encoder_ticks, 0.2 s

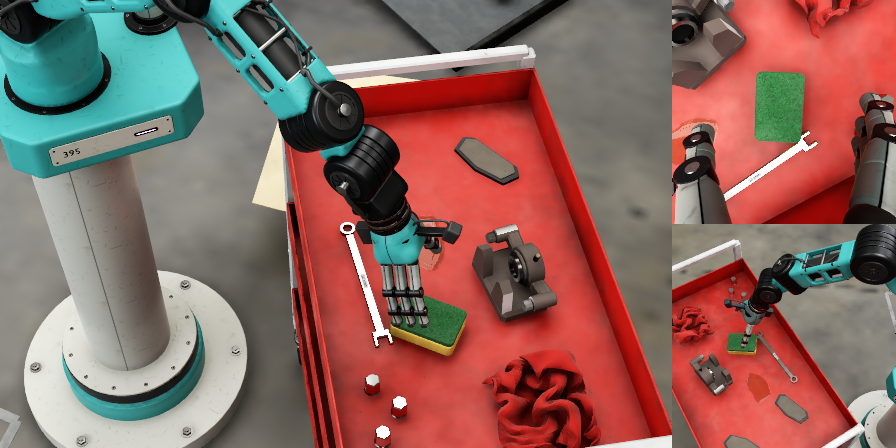R joints -31 54 82 -8 22 75, 564 369 877, 26 30 -92, 76 -65 0, 106, tips 0 -64 122, 19 62 123, 0 62 123, -19 62 123. Camera 1322 -54 2089, -58 23 -78, 37 93 0
1698,2659,2982,1959,2298,2906,106,0,-64,122,19,62,123,0,62,123,-19,62,123

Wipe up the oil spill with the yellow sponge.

1686,2692,2984,1989,2239,2966,106,0,-64,122,19,62,123,0,62,123,-19,62,123
